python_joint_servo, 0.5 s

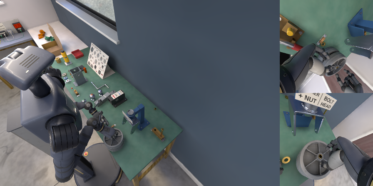R joints -25 5 -45 123 -51 -93 76, 264 -92 148, 0 0 -100, 76 -65 0, 28, tips 15 17 124, 15 76 125, 6 44 75, -10 40 66, -22 40 60. L joints -34 13 -9 107 64 -52 74, 259 46 115, 16 -99 0, -27 -5 96, 23, tips 15 -26 124, 24 -62 125, 6 -66 125, -10 -40 66, -21 -40 59. Torso joints 908. Base. Camera 235 -603 1178, 32 57 -76, 86 -50 -2
right.servo_j([-0.439, 0.086, -0.779, 2.143, -0.887, -1.625, 1.330])
right.gripper.move(0.028)
right.move_thumb(0.015, 0.017, 0.124)
right.move_index(0.015, 0.076, 0.125)
right.move_middle(0.006, 0.044, 0.075)
right.move_ring(-0.010, 0.040, 0.066)
right.move_little(-0.022, 0.040, 0.060)
left.servo_j([-0.598, 0.222, -0.164, 1.871, 1.120, -0.902, 1.292])
left.gripper.move(0.023)
left.move_thumb(0.015, -0.026, 0.124)
left.move_index(0.024, -0.062, 0.125)
left.move_middle(0.006, -0.066, 0.125)
left.move_ring(-0.010, -0.040, 0.066)
left.move_little(-0.021, -0.040, 0.059)
torso.move(0.908)
base.move(0.000, 0.000, 0.000)

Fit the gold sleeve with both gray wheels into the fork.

right.servo_j([-0.439, 0.086, -0.779, 2.144, -0.886, -1.625, 1.329])
right.move_middle(0.006, 0.044, 0.074)
right.move_little(-0.021, 0.040, 0.060)
left.servo_j([-0.598, 0.217, -0.162, 1.868, 1.120, -0.904, 1.303])
left.gripper.move(0.009)
left.move_thumb(0.015, -0.033, 0.124)
left.move_index(0.024, -0.057, 0.125)
left.move_middle(0.006, -0.057, 0.125)
left.move_little(-0.022, -0.040, 0.059)
